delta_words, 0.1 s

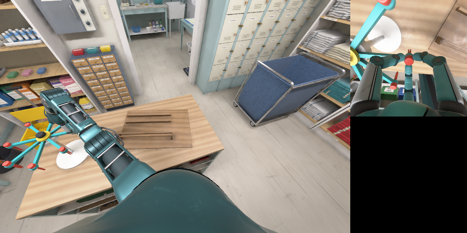R -528 526 336, -6 100 1, 99 6 -14, 22, tips 0 -19 151, 17 10 152, -17 10 151. Base. Head 3 52. Camera 1561, 0 79 62, 100 0 0

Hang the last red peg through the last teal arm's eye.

R up 11 tipaway 0 open 21t500490501i509505500m490506501 B500500500 E500500
